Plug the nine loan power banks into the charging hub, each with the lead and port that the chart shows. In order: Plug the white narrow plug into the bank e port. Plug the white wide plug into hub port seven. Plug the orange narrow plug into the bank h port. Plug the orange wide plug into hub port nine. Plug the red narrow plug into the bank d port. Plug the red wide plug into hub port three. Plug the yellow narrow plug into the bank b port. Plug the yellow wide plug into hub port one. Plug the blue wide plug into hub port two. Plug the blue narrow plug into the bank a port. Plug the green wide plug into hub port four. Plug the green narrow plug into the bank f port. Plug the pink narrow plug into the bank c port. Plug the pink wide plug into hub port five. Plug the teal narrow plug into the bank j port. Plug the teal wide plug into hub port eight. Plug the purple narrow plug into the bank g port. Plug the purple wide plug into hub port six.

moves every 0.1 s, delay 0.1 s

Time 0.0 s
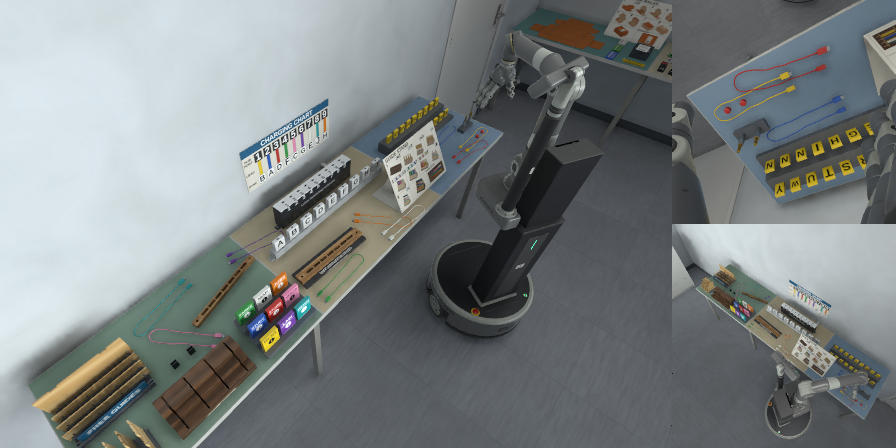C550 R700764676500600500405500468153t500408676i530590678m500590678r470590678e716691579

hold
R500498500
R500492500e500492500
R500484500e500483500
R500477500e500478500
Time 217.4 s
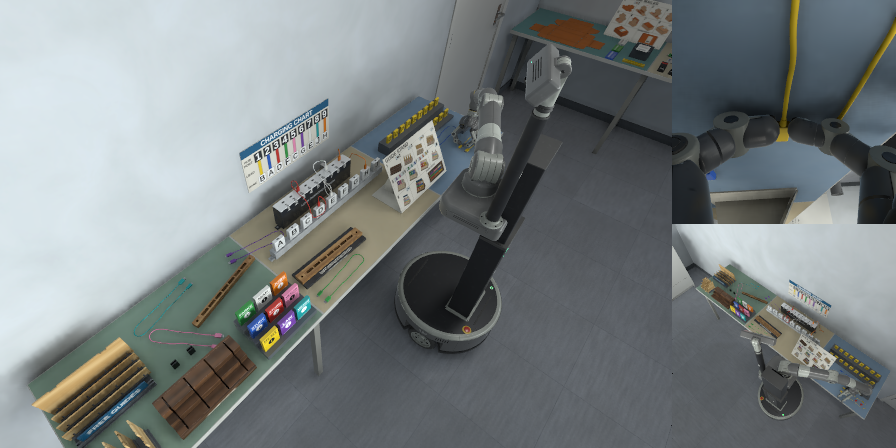C550 R687857703480591463577491436006t500484658i530625657m500514660r470619662e681752642

R502488501501500499500t500506496i500493506m500485492r500498501
R504474505503500500500t500506496i500492507m500487493r500495504
R508465510506500501500t500506496i500492506m500489494r500495504
R512464514509500503500t500503498i500492506m500494497r500496503
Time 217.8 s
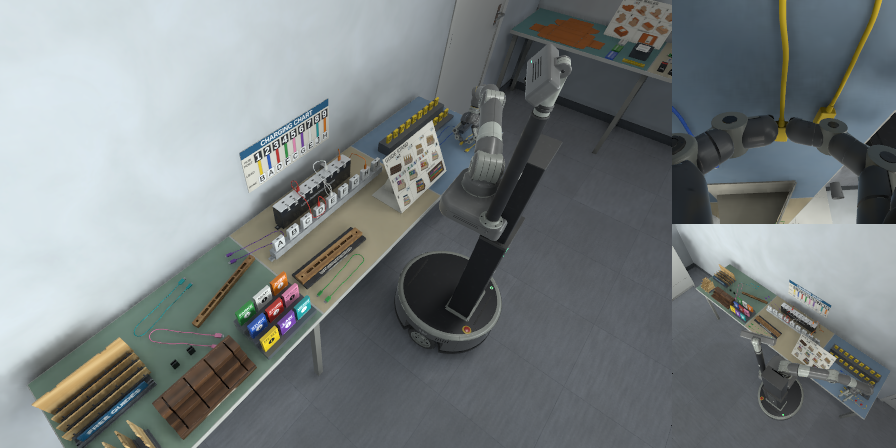C550 R688850705480592466577493436006t500483658i530618663m500512660r470612667e681747642

R516465518513499505500i500492506r500497502
R518467519516499506500t500504497i500492505
R519468519517498506500t500505497i500493505m500492496
R520469520518498504500t500506496i500496502m500491495r500499501
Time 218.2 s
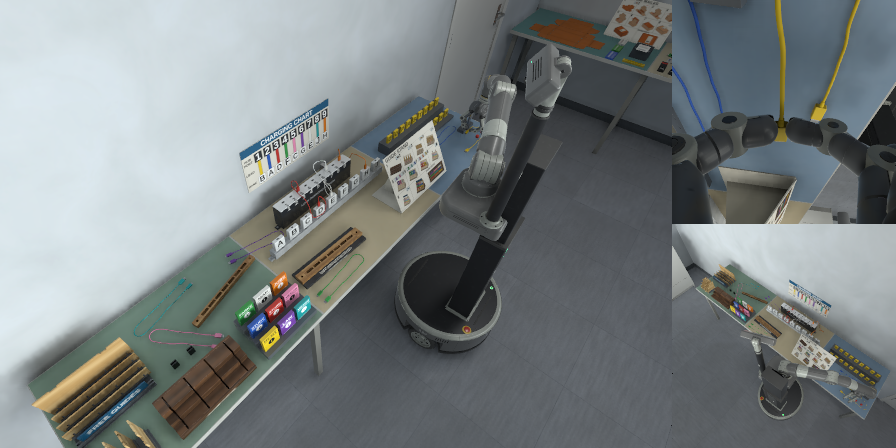C550 R695835713474595485577511438006t500483658i530608670m500512660r470608670e687734637

R521470520518498501500t500507496i500496502m500489494r500498501
R521470519519498499500t500508495i500501499m500488493r500499501
R522471519519498496500t500509495m500486492
R523471518518498494500
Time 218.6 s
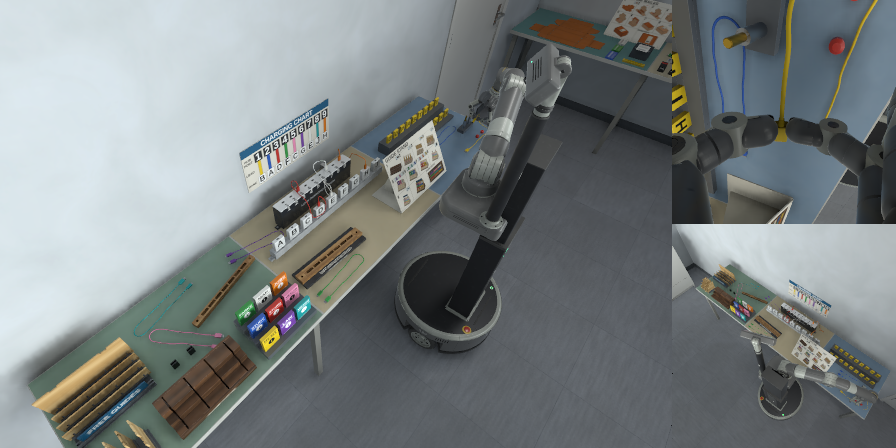C550 R705822723473596510580528446006t500483658i530601675m500512660r470604673e694722629

R523470515517498494500t500510494i500506496m500485492e511474477
R522468510517500494500
R518465500515502494500
R513463491513504495500
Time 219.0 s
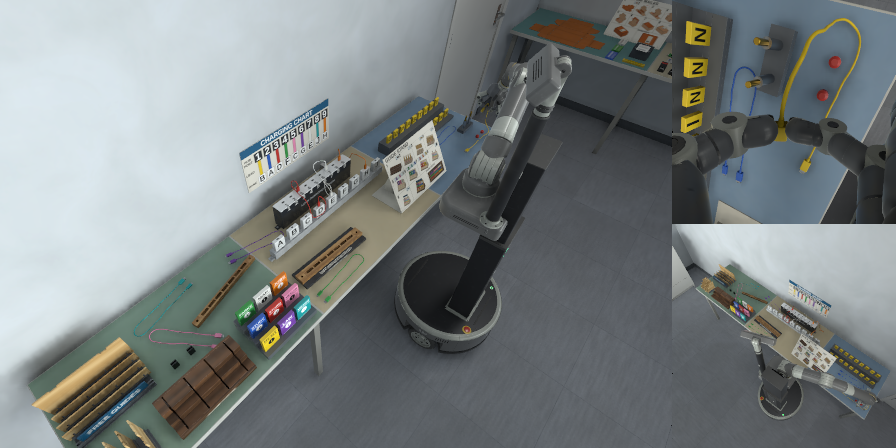C550 R715808729482592534583533455006t500483658i530603673m500511660r470606672e698710619

R507464483511506496500t500509495m500487493
R503465477510507497500t500506497i500504497m500492496
R498466474510507497500t500505497m500493496
R495466473509507497500m500493496
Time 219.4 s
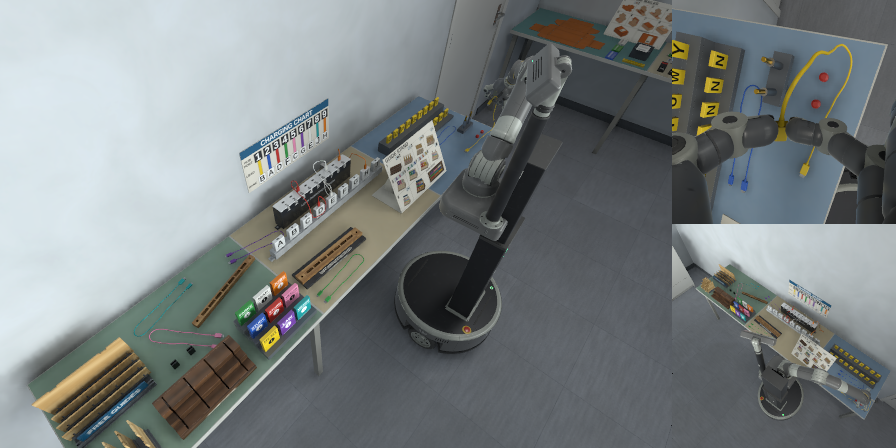C550 R718793721491586550581535454006t500483658i530602674m500512661r470606672e696693604

R491467474509507495500
R488468475510507492500i500506496m500492496
R485469475512508491500t500506497m500491495
R483469476513508490500t500505497m500492496
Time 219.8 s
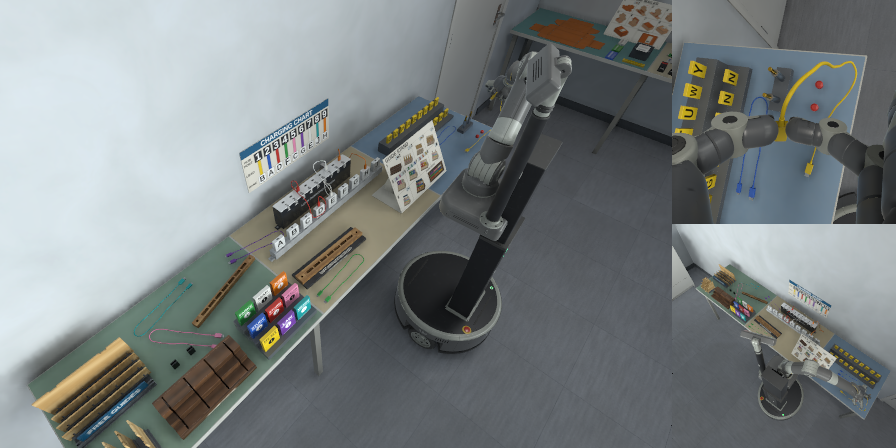C550 R714778710505577564580535451006t500483658i530601674m500512661r470606672e685678586

R483470478513508490500
R483470481513508491500i500506496m500492495
R484469483513507492500t500507496m500490494
R485468485513505493500m500488493
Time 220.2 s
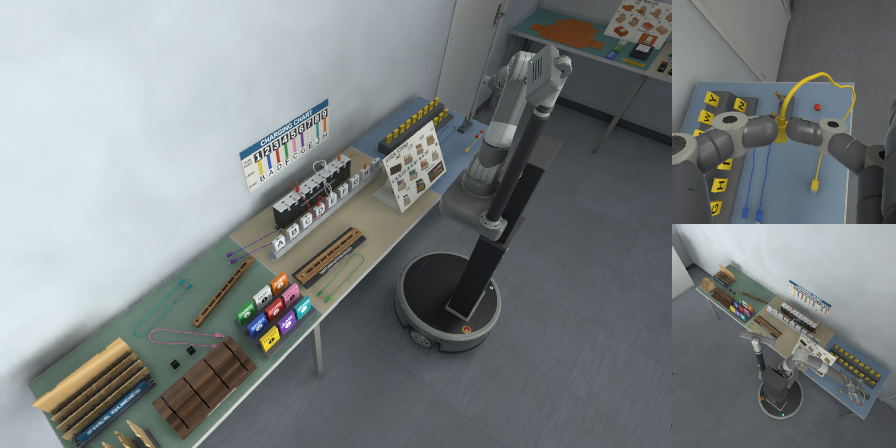C550 R706764701524561576578534448006t500483658i530602674m500512661r470606672e668669571

R486465487512505492500t500509495m500487492
R486461489511505490500t500510495m500485491
R484458492508504488500
R485458493505503487500
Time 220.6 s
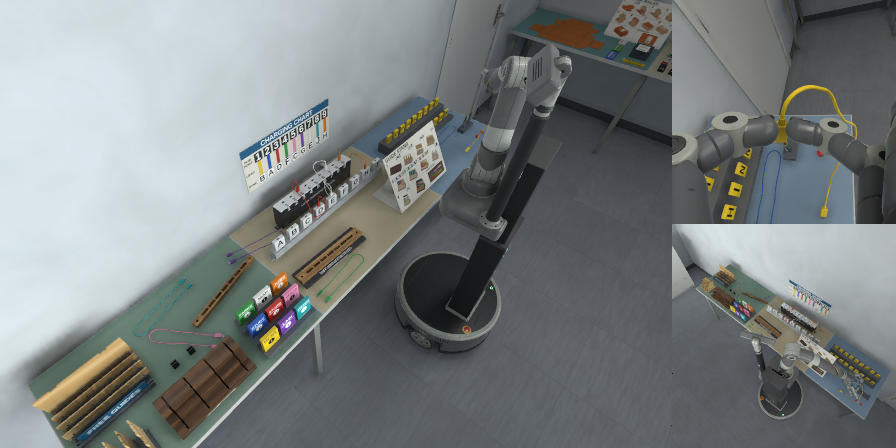C550 R700747696536542583579533449005t500483658i530603673m500512661r470606672e658666558

R486458495503503486500t500510494
R486456497501503485500
R484454497499504485500
R482450497499505486500e489501486
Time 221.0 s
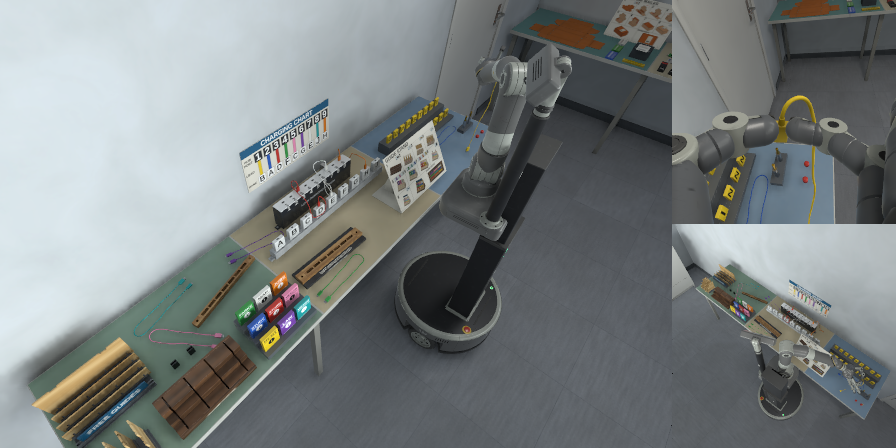C550 R694727693548530582582517446005t500483658i530603673m500512661r470606672e654666548

R480445498498505488500
R479442500497505491500
R478442502497504494500
R478442503496503497500
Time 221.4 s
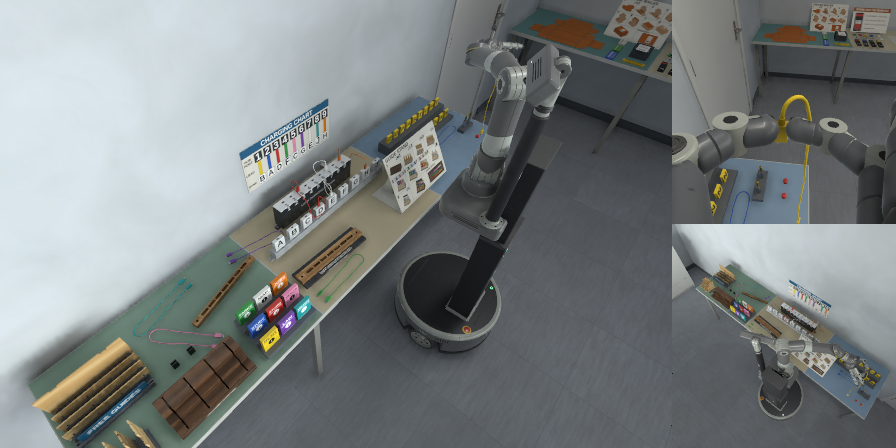C550 R686703692558525578580501440005t500483658i530603673m500512661r470606672e650666542

R478442503495502499500
R479446502495500500500t500509494
R482452502495499501500t500506496m500489494
R489468502497499501500i500504497m500491495
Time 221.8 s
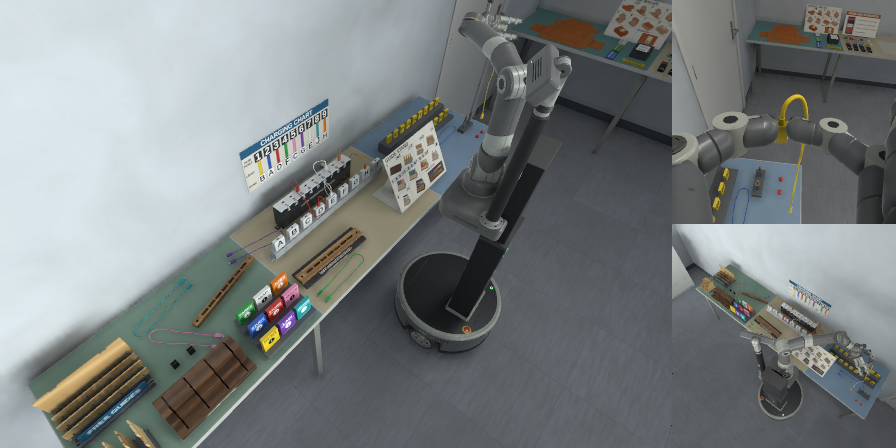C550 R676679693560530574579495439005t500483658i530603673m500512661r470606672e651666544

R496487501t500504497m500493496
Rt500505497i500505497
hold
R500500500
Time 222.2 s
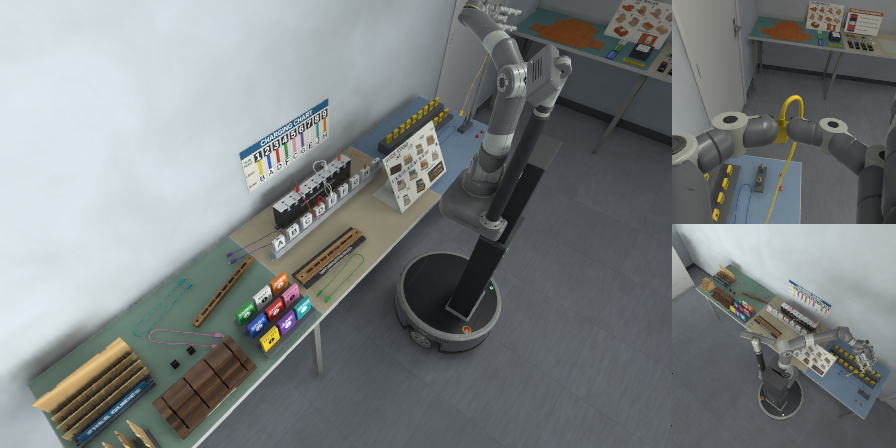C550 R674674693559532574579495439006t500483658i530603673m500512661r470606672e652666546

hold
hold
hold
hold
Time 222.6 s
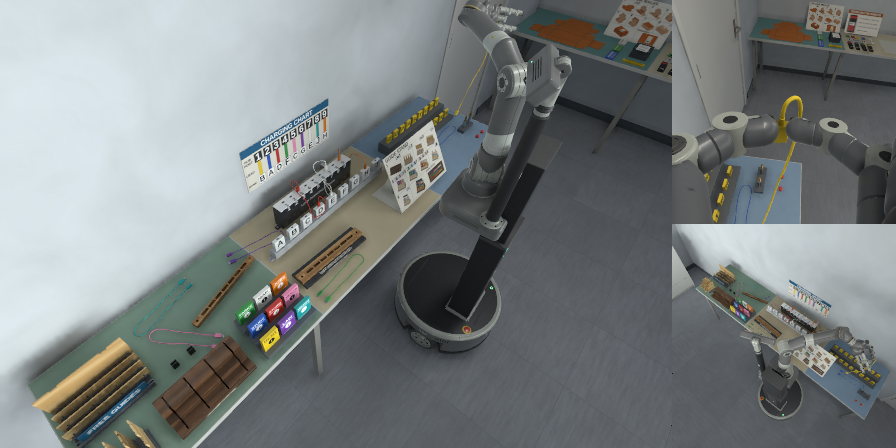C550 R674674693559532574579495439006t500483658i530607671m500512661r470606672e652666546

hold
hold
hold
hold
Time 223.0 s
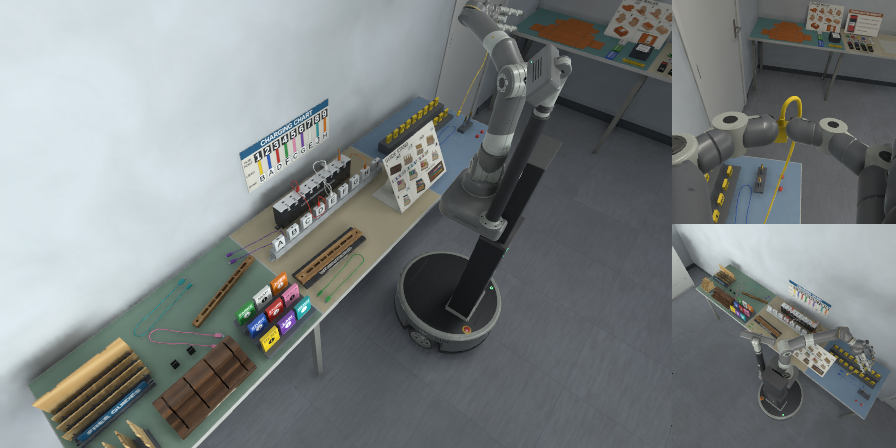C550 R674674693559532574579495439006t500483658i530608671m500512661r470606672e652666546

hold
hold
hold
hold
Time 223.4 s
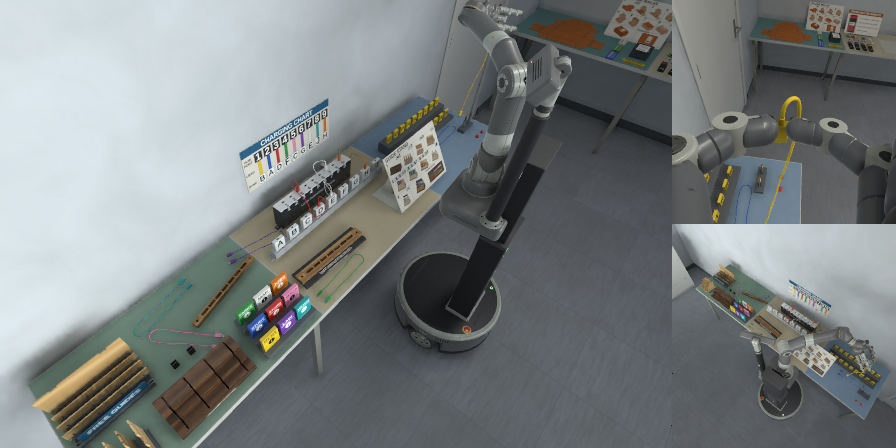C550 R674674693559532574579495439006t500483658i530608671m500512661r470606672e652666546

hold
hold
hold
hold
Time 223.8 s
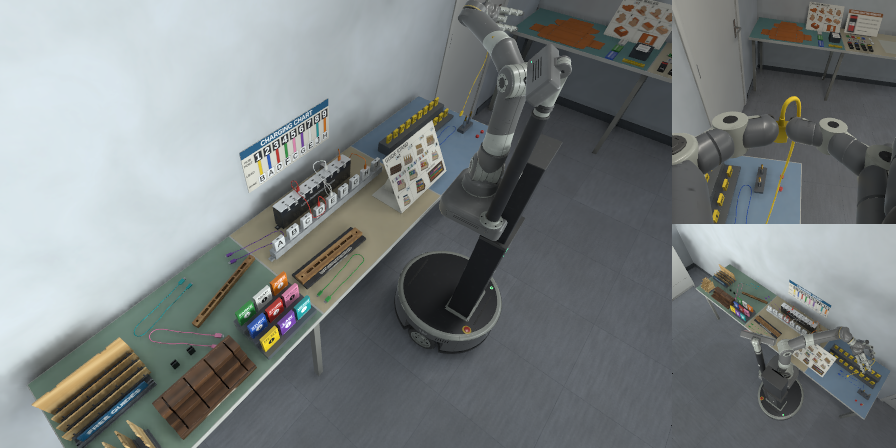C550 R674674693559532574579495439006t500483658i530608671m500512661r470606672e652666546

hold
hold
hold
hold
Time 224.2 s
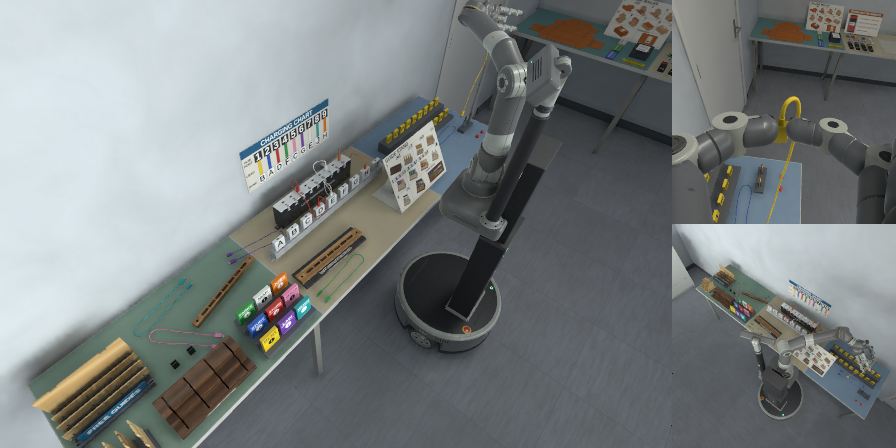C550 R674674693559532574579495439006t500483658i530608671m500512661r470606672e652666546

hold
hold
hold
hold
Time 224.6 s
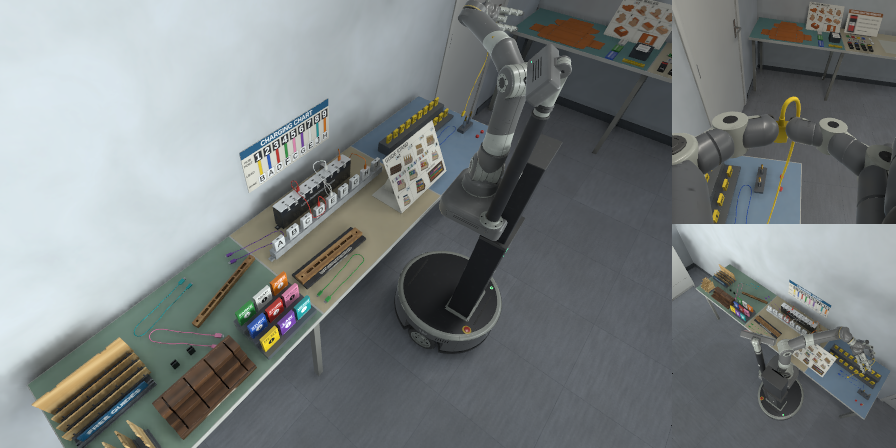C550 R674674693559532574579495439006t500483658i530608671m500512661r470606672e652666546

hold
hold
hold
hold
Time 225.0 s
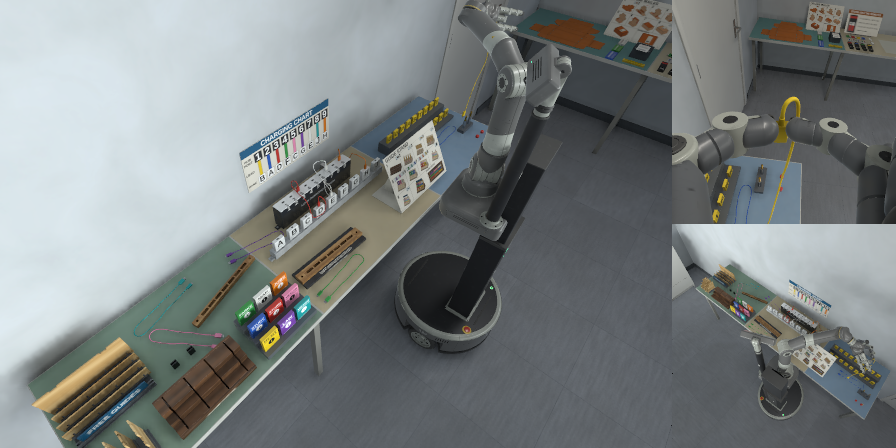C550 R674674693559532574579495439006t500483658i530608671m500512661r470606672e652666546

hold
hold
hold
hold
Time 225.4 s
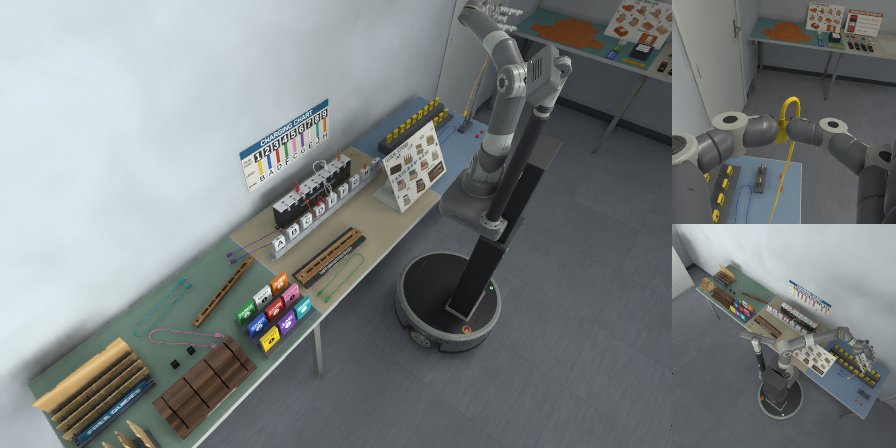C550 R674674693559532574579495439006t500483658i530608671m500512661r470606672e652666546

hold
hold
hold
hold
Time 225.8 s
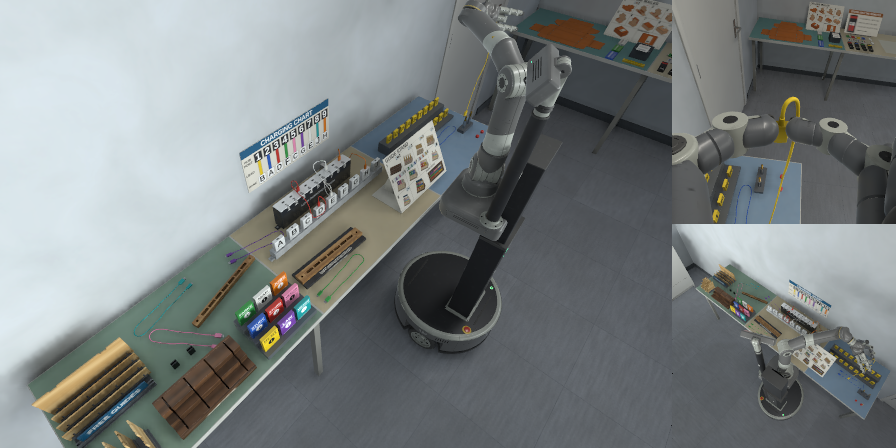C550 R674674693559532574579495439006t500483658i530608671m500512661r470606672e652666546

hold
hold
hold
hold
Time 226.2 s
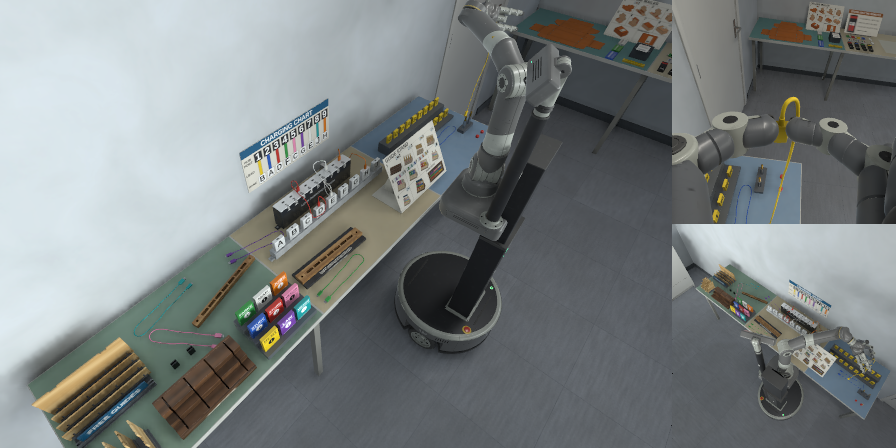C550 R674674693559532574579495439006t500483658i530608671m500512661r470606672e652666546

hold
hold
hold
hold
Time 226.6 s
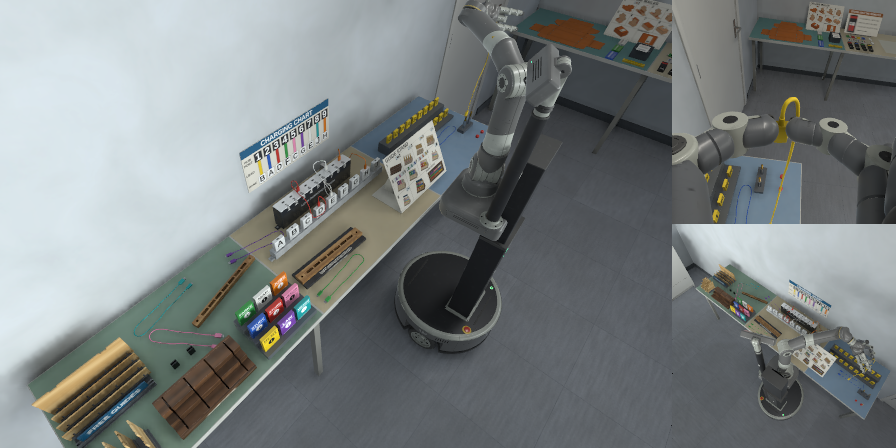C550 R674674693559532574579495439006t500483658i530608671m500512661r470606672e652666546

B501500502
B504500511
B508500526
B513500542
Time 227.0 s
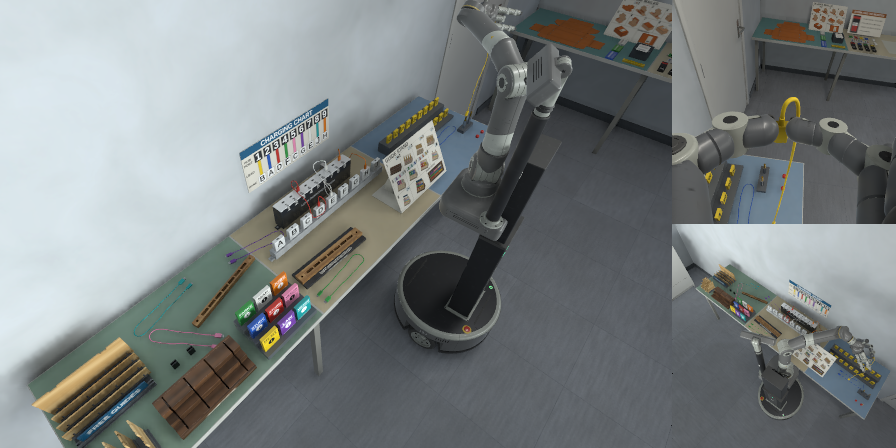C550 R670674694557532576581495441006t500483658i530608671m500512661r470606672e651666546

R497500500 B518501554
B521501563
B523501568
B523501569
